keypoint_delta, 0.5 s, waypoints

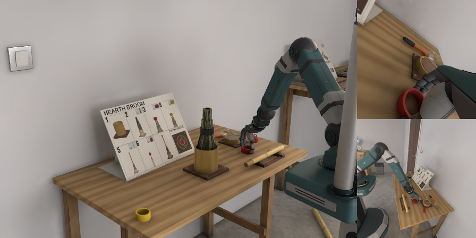R 323 700 1761, 0 100 0, -36 0 93, 55, tips 15 10 124, 21 80 126, 5 81 126. Base. Camera 719, 0 30 95, 100 0 0

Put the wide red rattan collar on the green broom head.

R500500500493500517507500483t501511499i501493499m500495499
